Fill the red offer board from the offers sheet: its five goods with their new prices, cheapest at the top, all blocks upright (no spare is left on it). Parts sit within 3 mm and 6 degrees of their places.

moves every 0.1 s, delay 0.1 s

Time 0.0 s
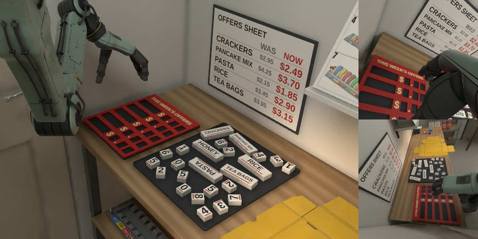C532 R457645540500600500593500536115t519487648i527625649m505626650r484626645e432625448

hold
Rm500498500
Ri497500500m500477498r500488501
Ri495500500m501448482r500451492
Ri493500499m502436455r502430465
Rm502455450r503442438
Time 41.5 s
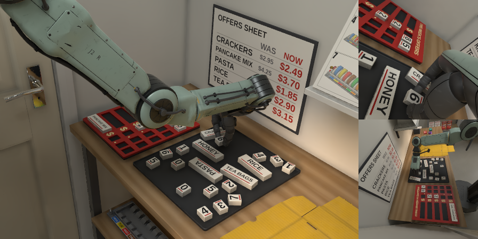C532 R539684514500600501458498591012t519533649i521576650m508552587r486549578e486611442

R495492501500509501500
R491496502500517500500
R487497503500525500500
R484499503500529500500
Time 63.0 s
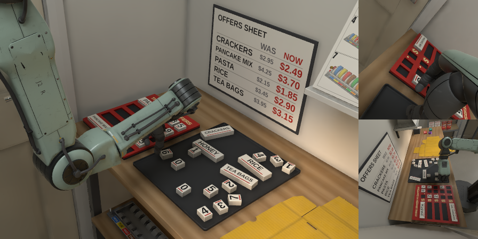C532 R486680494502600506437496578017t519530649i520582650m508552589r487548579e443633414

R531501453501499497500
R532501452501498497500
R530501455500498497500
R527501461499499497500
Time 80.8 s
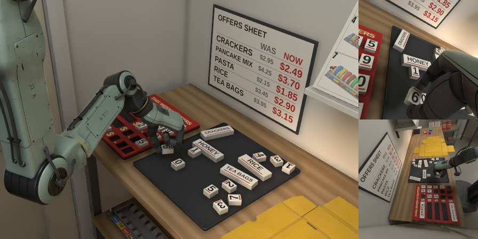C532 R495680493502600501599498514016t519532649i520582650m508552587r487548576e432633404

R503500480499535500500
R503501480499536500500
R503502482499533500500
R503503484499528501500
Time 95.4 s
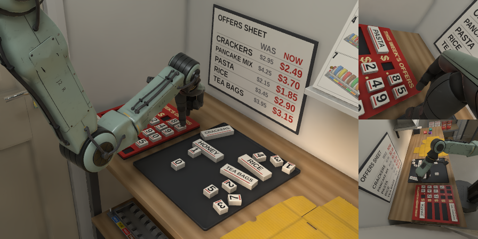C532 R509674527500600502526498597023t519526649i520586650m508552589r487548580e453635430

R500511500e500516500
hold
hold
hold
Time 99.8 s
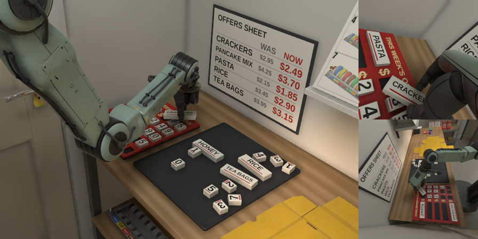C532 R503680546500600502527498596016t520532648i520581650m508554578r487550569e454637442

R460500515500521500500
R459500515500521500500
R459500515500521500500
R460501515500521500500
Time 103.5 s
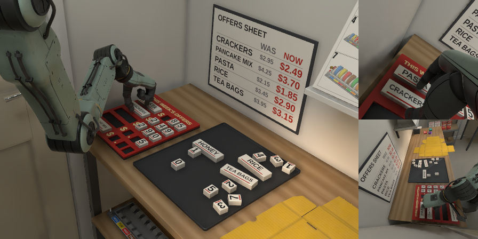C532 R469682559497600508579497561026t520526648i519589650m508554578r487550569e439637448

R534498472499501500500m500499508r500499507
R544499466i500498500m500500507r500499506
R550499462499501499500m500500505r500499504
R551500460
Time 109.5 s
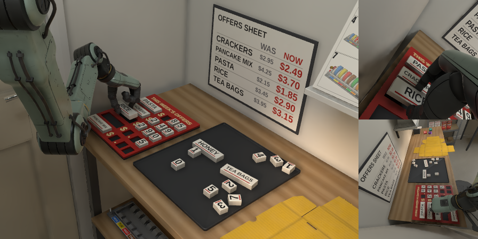C532 R457682555502600501579498561017t520531649i521581650m508552583r487549574e434638447

R501504500499501501500
R501507500498502501500t499503499
R501507500
R500506500
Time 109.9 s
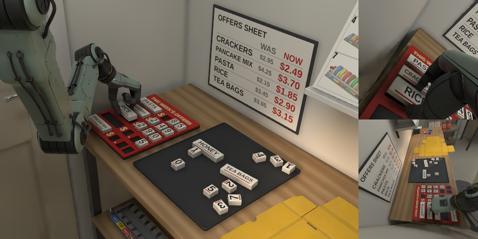C532 R457684555501600499580500560016t521531649i520581650m508552583r487549574e434637448

R500504500
R500502499
R500501499
R500501500
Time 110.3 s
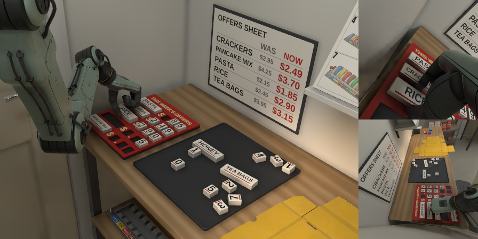C532 R457686555501600499580500560016t520531649i520581650m508552583r487549574e434637448

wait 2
Rt500502500i500498500
Rt500501500i501500500
Rt500499500i500501500
hold
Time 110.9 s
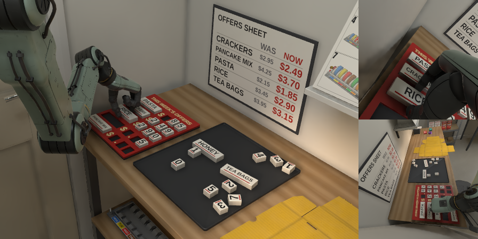C532 R457686555501600499580500560017t519530649i521580650m508552583r487549574e434637448

Rt500499500i499502500
Rt500499500
Rt500497500i499504500
Rt500498500i499505500
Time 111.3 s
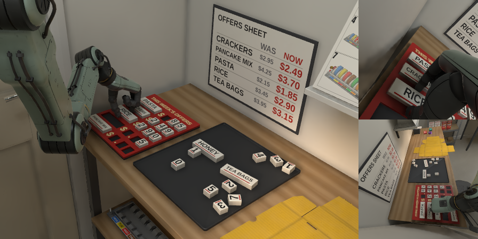C532 R457686555501600499580500560019t519529649i520581650m508552583r487549574e434637448

Rt500499500
Ri500504500
R500500500t500499500i499506501
R499499499
R499495499i499506501
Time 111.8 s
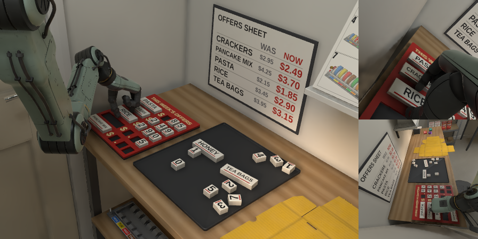C532 R457686554501600499580500560021t519527649i520583650m508552583r487549574e434637448

R500490500i500505500
R503488498500499500500t501498500i500506500m500500501r500500501
R508491494499496500500t501495500i500508499m500500504r500499503
R516495487499491499500t500492500m500500505r500499504
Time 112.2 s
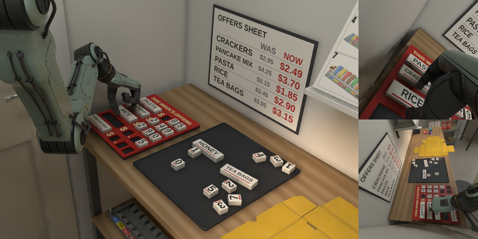C532 R457682554501600499580500561026t519526649i520590651m508552583r487549574e434638447

R527497478499486499500t500490500i500506500r500499504
R535498471498482498500t500489500i500507500m500500502
R540499467498479497500t500489500i500509500
R540500467499479497500t500489500i500510500m500500501
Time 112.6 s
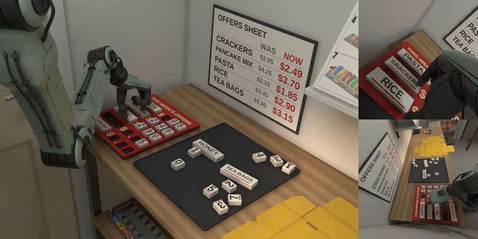C532 R468681544503600497566500576041t520515649i520599650m508552588r487548579e438641437

R538500468499479497500t500489500i500510500
R537500469499480497500t500489500i500510500
R537501469499480497500t500489500i500510500
R538501468499480497500t500489499i500509499
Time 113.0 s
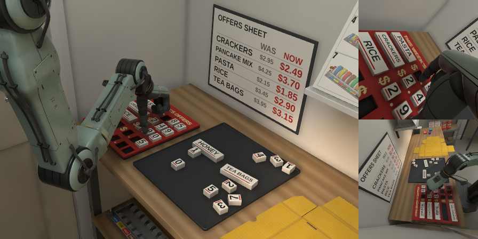C532 R485680529508600498538499593062t520501649i519612650m508552589r487548579e441644424

R538500469499480497500t500492499i500507499
R537500469499480497500
R538501469499481496500t500498500
R539501468500480496500
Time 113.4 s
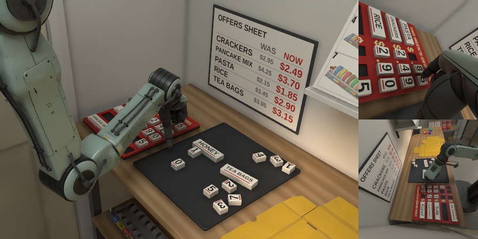C532 R501680515513599501507499600079t520489648i519623649m508552589r487548579e444645419

R540500466500479497500
R542500465500478497500
R545501463500476496500
R547500461501475496500
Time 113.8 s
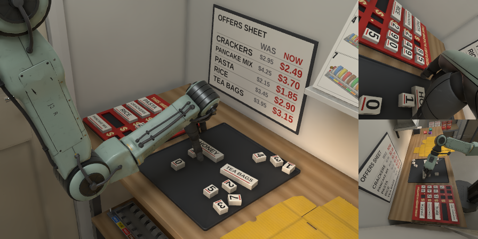C532 R521681497518598508470498595079t520489648i519623649m508552589r487548579e456643420

R548500460501475497500
R546501462500477497500
R541501467500479497500
R532502474500483498500
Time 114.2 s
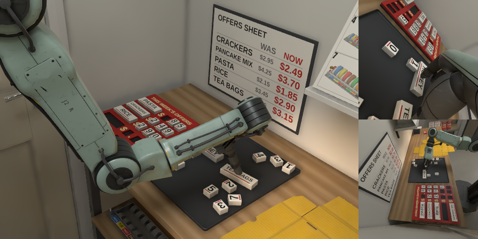C532 R538681481519597517440497580079t520489648i519623649m508552589r487548579e470638420

R523503481500488499500
R514502489499493499500
hold
R501500500499500500500
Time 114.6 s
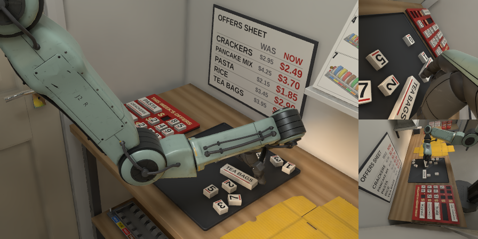C532 R549682472517596523426497567079t520489648i519623649m508552589r487548579e483632420

hold
R500500500
R498503502
R495508506
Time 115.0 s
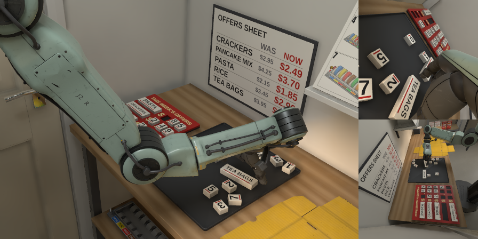C532 R549682472517596522426498567079t520489648i519623649m508552589r487548579e483632420

R494513507
R497515504
R499512501t500505501i500497501
R500506500t500507501i500495501
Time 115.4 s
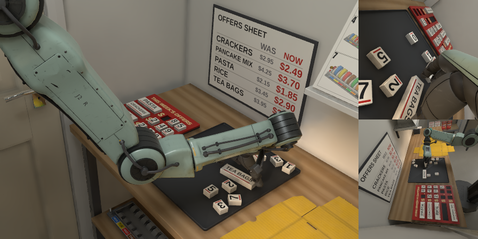C532 R547687474517596522426498567079t520489648i519623649m508552589r487548579e482633421

hold
Rt500501500i500499500
R500497500t500503501i500497501m500500498r500501498
R500493500t500504501i500496501m500500496r500500497
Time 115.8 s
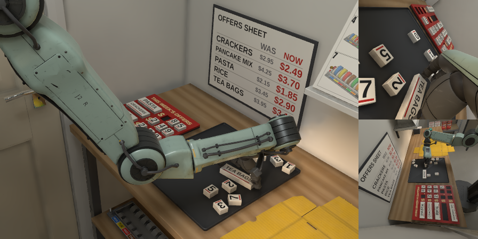C532 R547688474517596522426498567074t520493649i519620649m508552589r487548579e482633421

R500490500t500505501i500495502r500500496
R500485500m500500497r500500497
R498484502m500500497r500501498
R492489505
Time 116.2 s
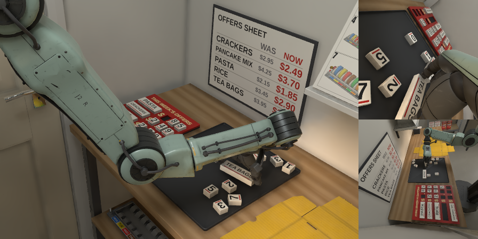C532 R547684474517596522426498567073t520494649i519620650m508552585r487549575e482633421

R483494511500501500500
R472496519
R461498525500502500500
R453500530
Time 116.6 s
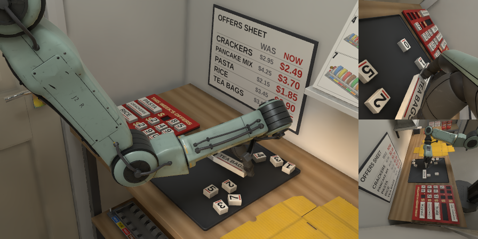C532 R540680479517596522426498568073t520493649i519620650m508552583r487549574e476635422

R449500533500502500500
R449500533500503501500
R449500533501502501500
R449500534501502500500
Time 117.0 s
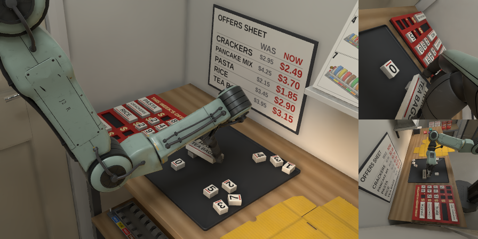C532 R519680494518596520429499571073t520493649i519620650m508552583r487549574e461641423

R449500534501502500500
R448500533501502501500
R449500533501502501500
R449500533502502501500
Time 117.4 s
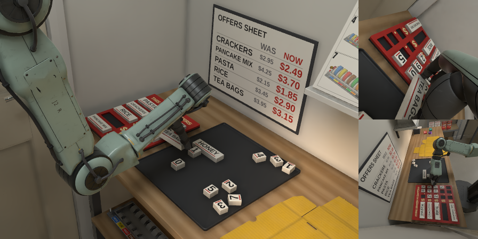C532 R496680510519596519432499573073t520493649i519620650m508552583r487549574e450643423

R449500533502502501500
R449500534501502500500
R449500534501502500500
R448500534501502501500
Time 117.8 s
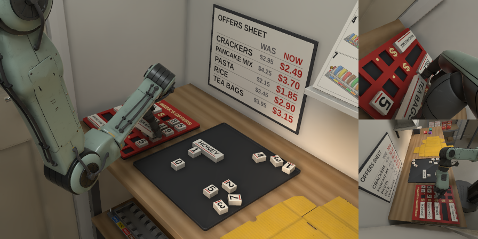C532 R474680526520596518434499575073t520493649i519620650m508552583r487549574e444644424

R451500532501502501500
R457501529501502500500
R465502524
R476504517501501501500
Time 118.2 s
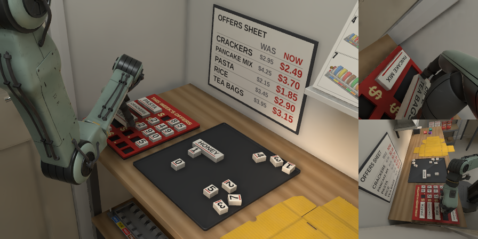C532 R453681541521596517437499578073t520493649i519620650m508552583r487549574e440643430

R486505509
R495502504
hold
hold
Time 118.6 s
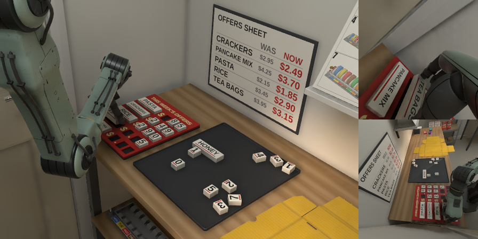C532 R446682546520596518438499578073t520493649i519620650m508552583r487549574e439642433

R500500500501500500500
hold
hold
R501503500501500500500
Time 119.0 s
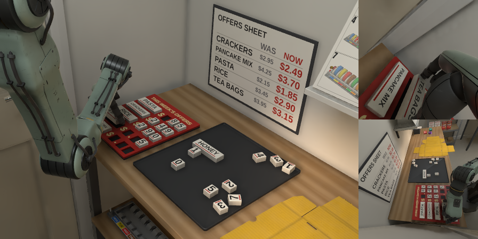C532 R446682546520596519438498578073t520493649i519620650m508552583r487549574e439642432

R501508499502500500500
R500508499
R500506500
R500505500
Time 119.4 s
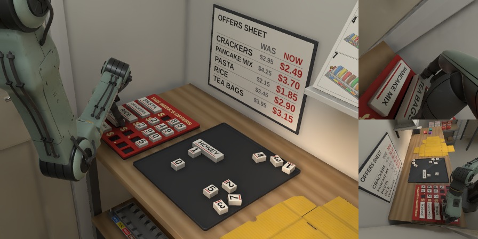C532 R446684546520596520438497578073t520493649i519620650m508552583r487549574e439643431

R500503499
R500501499
hold
hold
